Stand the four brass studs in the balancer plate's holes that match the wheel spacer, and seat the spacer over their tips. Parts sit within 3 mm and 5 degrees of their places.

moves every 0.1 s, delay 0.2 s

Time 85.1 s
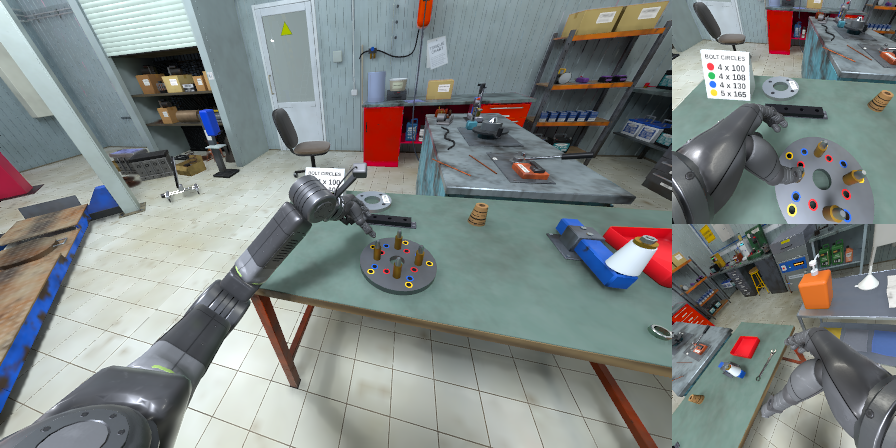C535 R629525226499554584598515491096t515488623i521606624m504606625r487607622l472604602e594551132 L516591374559581504507499400070t515496624i524411625m506411625r490460563l478460557e433604321 E529529

L487493530502507518500r500500502
L488494530501508518500l501501501
L488493530501508518500r500500501
L488494530502508518500
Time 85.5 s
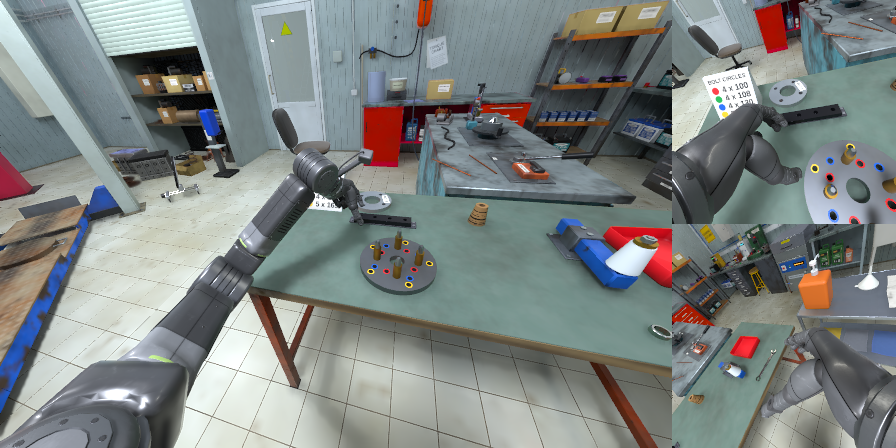C535 R629525226499554584598515491096t515488623i521606624m504606625r487607622l472604602e594551132 L511589386538593500496502400070t515496624i524411625m506411625r490460565l478460559e436593327 E529529

L488494529502507518500
L489495527502507516500
L490495524502506515500
L492497518502505511500
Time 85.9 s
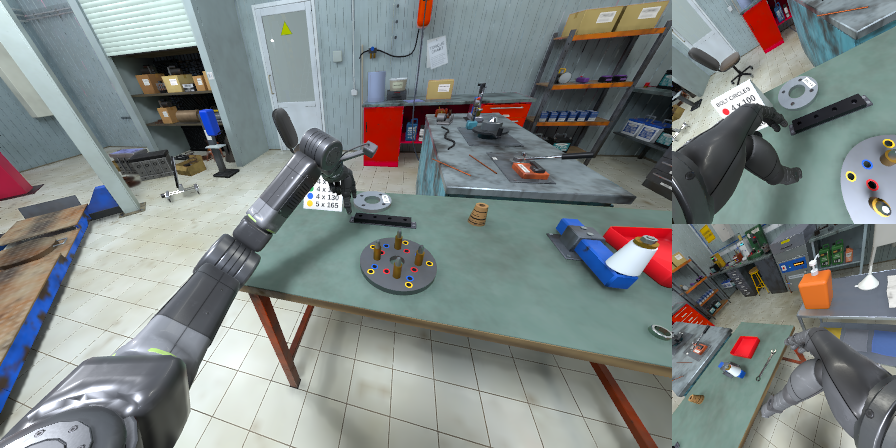C535 R629525226499554584598515491096t515488623i521606624m504606625r487607622l472604602e594551132 L505587397514599498485501401070t515496624i524411625m506410625r490460566l479461560e441582331 E529529

L494497512501503508500
hold
L498498502
L499500500
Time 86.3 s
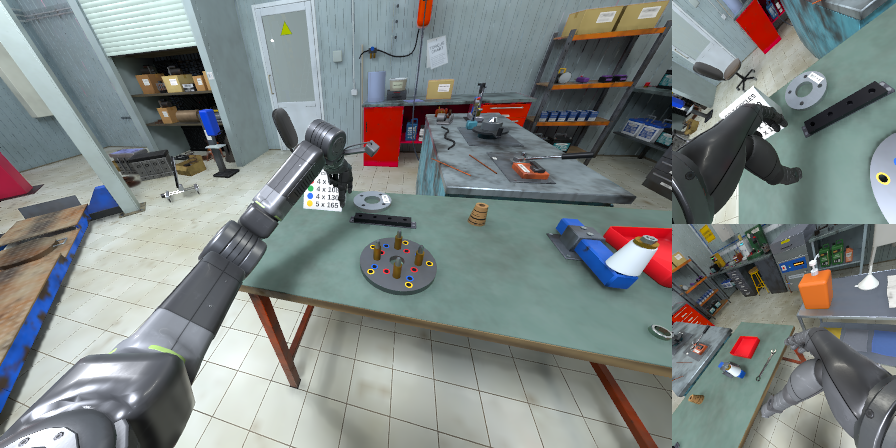C535 R629525226499554584598515491096t515488623i521606624m504606625r487607622l472604602e594551132 L502586404500600499479499402070t515496624i524411625m506410625r490460566l479461560e446575333 E529529

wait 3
B501500499
B508504495
B520510486
B534516476
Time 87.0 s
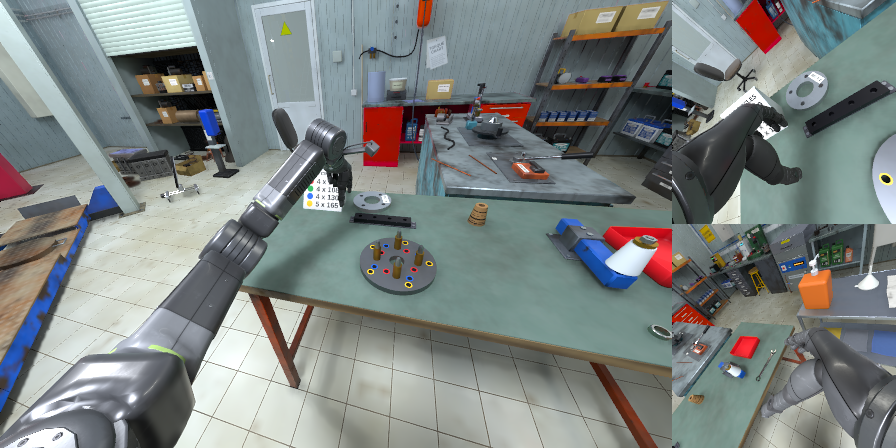C535 R629525226499554584598515491096t515488623i521606624m504606625r487607622l472604602e594551132 L502586404500600500479500402070t515496624i524411625m506410625r490460566l479461560e446575333 E529529

B546520469
B552522466
B553523465
B548521467
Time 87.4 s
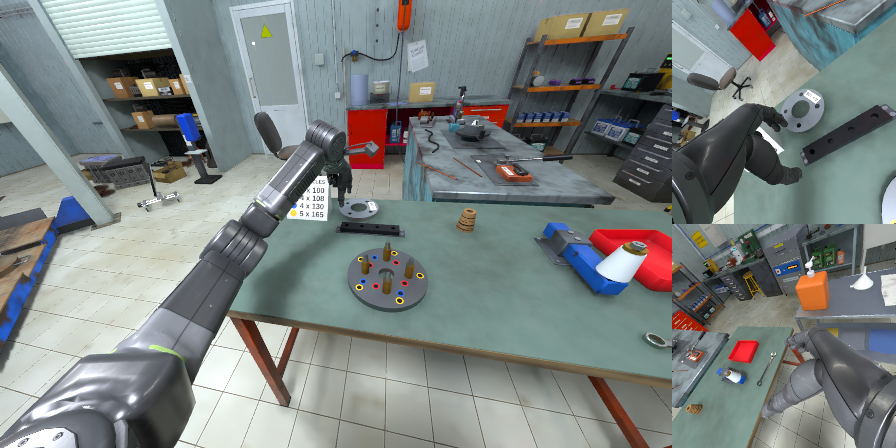C535 R629525227499554584598515491096t515488623i521606624m504606625r487607622l472604602e596551131 L502587405500600500479500402070t515496624i524411625m506410625r490460566l479461560e445575330 E529529

B540518473
B526512482
B512505492
hold
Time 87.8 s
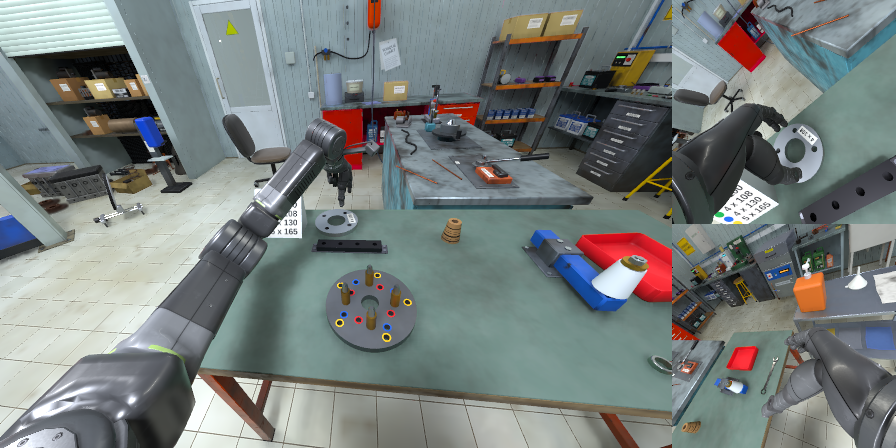C536 R629525225499555584598515491096t515488623i521606624m504606625r487607622l472604602e594551129 L502587403500600499479499402070t515496624i524411625m506410625r490460566l479461560e445575329 E529529

hold
hold
hold
hold
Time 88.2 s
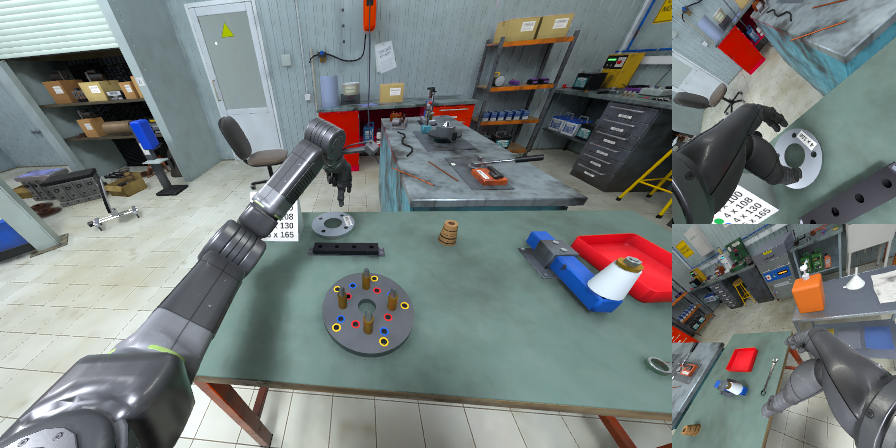C535 R628525225499554584598515491096t515488623i521606624m504606625r487607622l472604602e593551132 L502585404500600500479500402070t515496624i524411625m506410625r490460566l479461560e446575334 E529529

hold
hold
hold
hold
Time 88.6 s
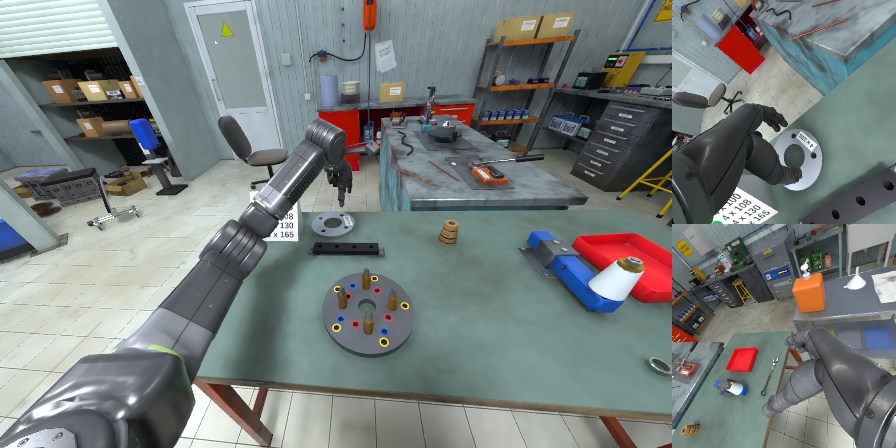C535 R629525226499555584598515491096t515488623i521606624m504606625r487607622l472604602e594551132 L502586404500600500479499402070t515496624i524411625m506410625r490460566l479461560e446575333 E529529

hold
L497504505500498500500
L494510510500497500500
L489518517500494500500
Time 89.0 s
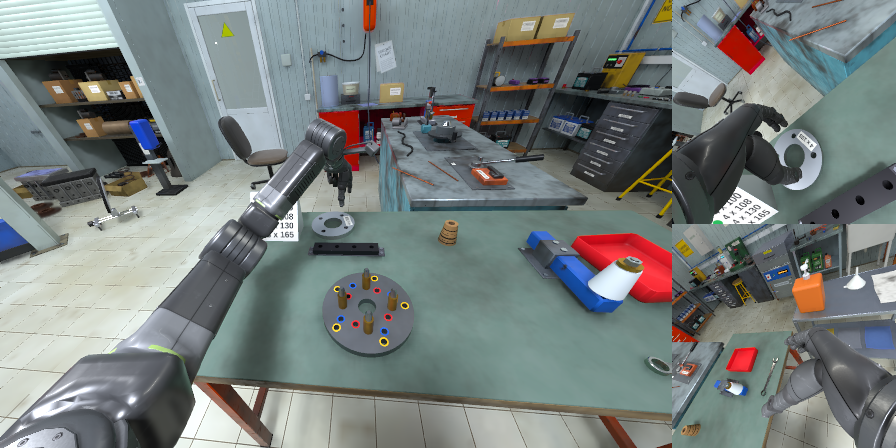C535 R629525226499554584598515491096t515488623i521606624m504606625r487607622l472604602e594551132 L502586404500600500480500402070t515496624i524411625m506410625r490460566l479461560e446575333 E529529

L486524523500492500500
L483530529500490500500
L482533531501489500500
L482531530501489500500
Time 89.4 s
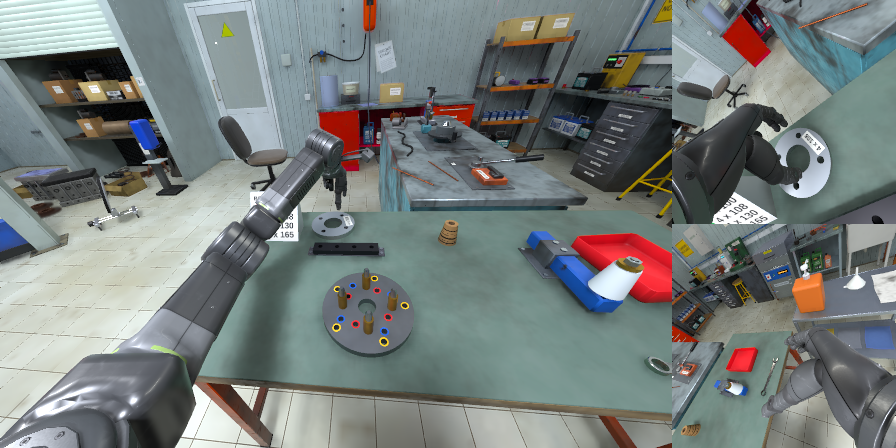C535 R629525226499554584598515491096t515488623i521606624m504606625r487607622l472604602e594551132 L498594411500600499488499401070t515496624i524411625m506410625r490460566l479461560e447576333 E529529

L484527526501491500500
L488519520501493500500
L492513513501495500500
L496505507
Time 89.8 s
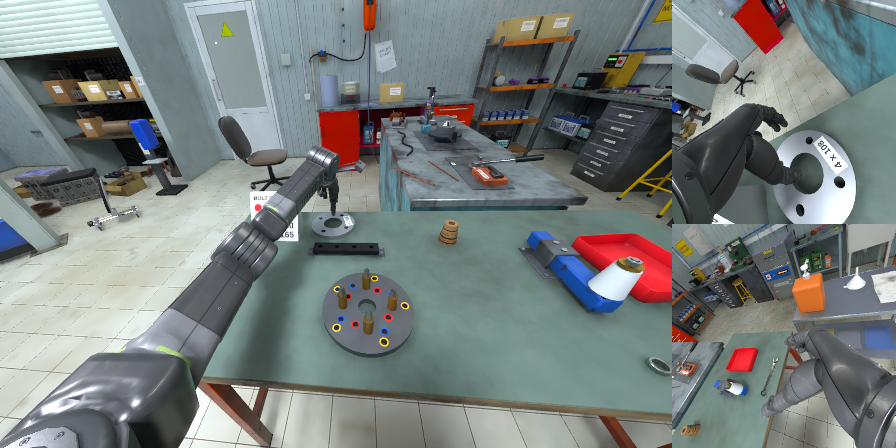C535 R629525226499554584598515491096t515488623i521606624m504606625r487607622l472604602e594551132 L491606422500600499501499400070t515496624i524411625m506410625r490460566l479461560e451577333 E529529

hold
hold
hold
hold
hold
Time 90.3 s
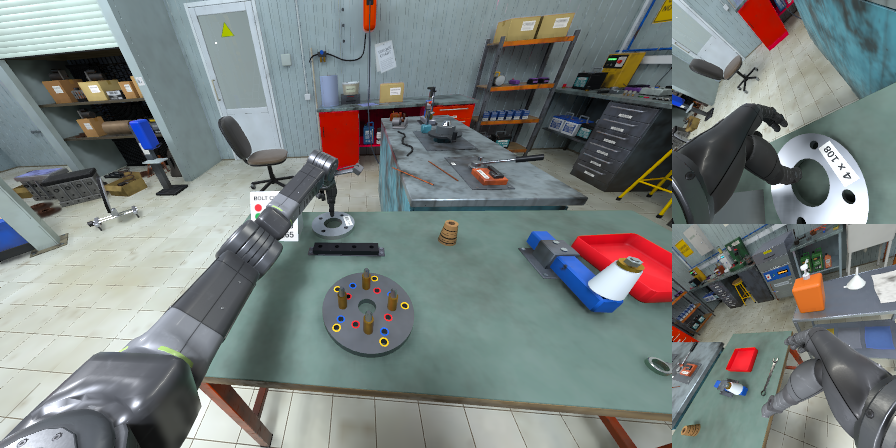C535 R629525226499554584598515491096t515488623i521606624m504606625r487607622l472604602e594551132 L490608425500600500505500400070t515496624i524411625m506410625r490460566l479461560e454576333 E529529

hold
L499499499
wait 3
L499505500t500494500i500505500m500505500
L499510499
L499516499t500494500i500505500m500505500
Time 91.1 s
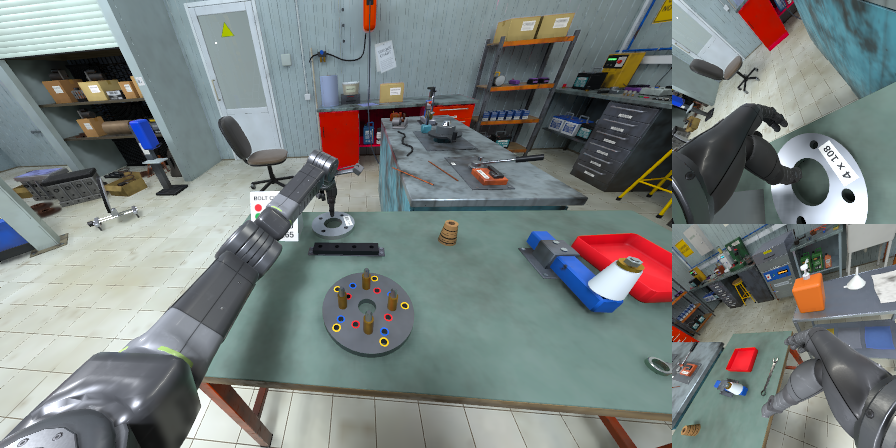C535 R629525226499554584598515491096t515488623i521606624m504606625r487607622l472604602e594551132 L490608425500600500505500400070t515496624i524411625m506410625r490460566l479461560e453576333 E529529

L499518500t500495500i500505500m500505500
L499517500t500496500i500505500m500505500
L499513500t500496500i500505500m500505500
L499506500t500496500i500505500m500505500
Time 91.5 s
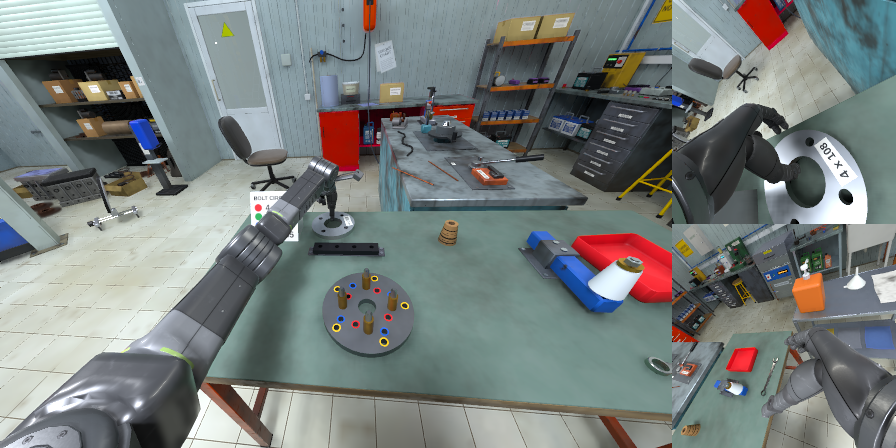C535 R629525226499554584598515491096t515488623i521606624m504606625r487607622l472604602e594551132 L490614425500600500505500400057t515489624i524417625m506417625r490460566l479461560e453579332 E529529

Lt500496500i500505500m500505500
Lt500496500i500505500m500505500
Lt500496500i500505500m500504500
Lt500496500i500501500m500499500
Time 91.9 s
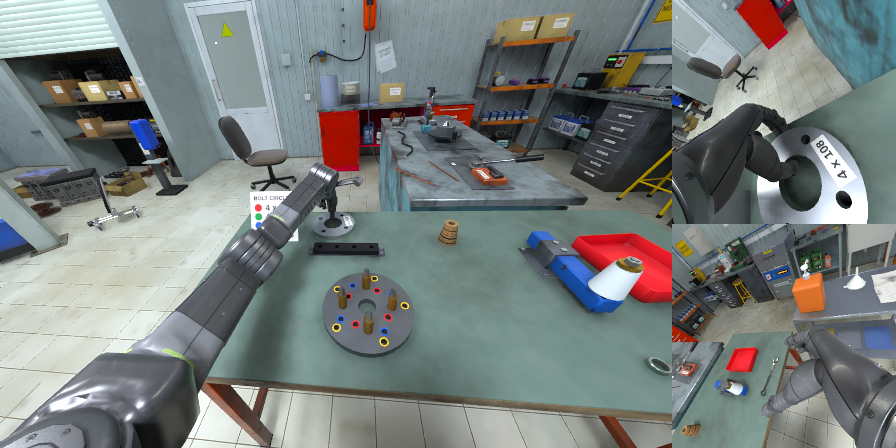C535 R629525226499554584598515491096t515488623i521606624m504606625r487607622l472604602e594551132 L490617425500600500505500400047t515484624i524423625m506423625r490460566l479461560e453580332 E529529

Lt500496500m500499500
Lt500496500
Lt500496500
Lt500495500
Lt500499500
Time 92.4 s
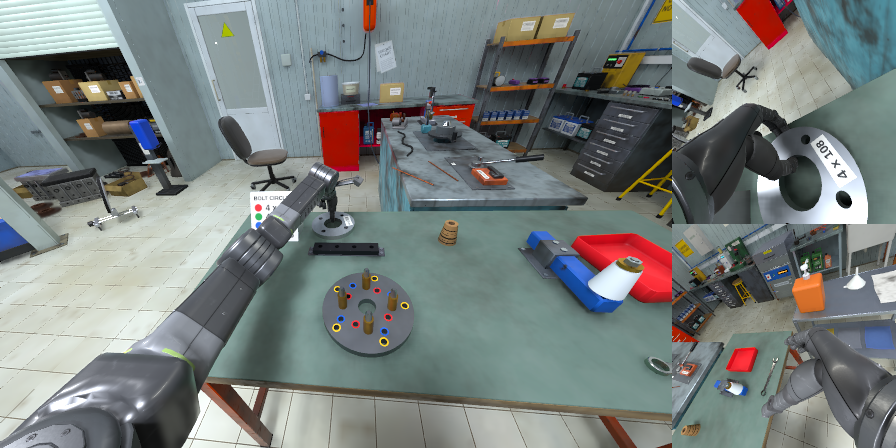C535 R629525226499554584598515491096t515488623i521606624m504606625r487607622l472604602e594551132 L490617425500600500505500400041t515480624i524424626m506424625r490460566l479461560e453580332 E529529

Lt501484496i499509498m500508498r500500499l500500499
Lt503469490i498517496m500516495r500500497l500500497
Lt504460484i497522494m499520493l501500497
Lr500500497
Lt504460484i498523494m499520493r500500497l501499497
L499498500499500500500
L499493500498500499500r500500497l500500498
